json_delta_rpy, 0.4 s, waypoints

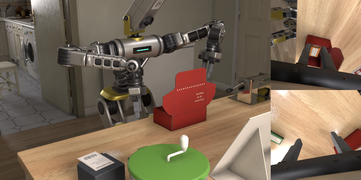R 435 -245 889, 8 4 -100, -78 62 -4, 78. L 376 208 972, 0 -26 -97, 100 2 0, 28. Base. Camera 1569 -971 1397, -81 51 -29, 54 84 -3

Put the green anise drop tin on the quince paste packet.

{"right": {"position": {"x": 56.3, "y": -36.3, "z": -7.6}, "rotation": {"roll": 1.8, "pitch": -1.7, "yaw": -17.4}, "grip": 0.77}, "left": {"position": {"x": 0.4, "y": 0.0, "z": -0.4}}, "base": {"forward": 0.0, "left": 0.1, "turn_left": 0.0}}
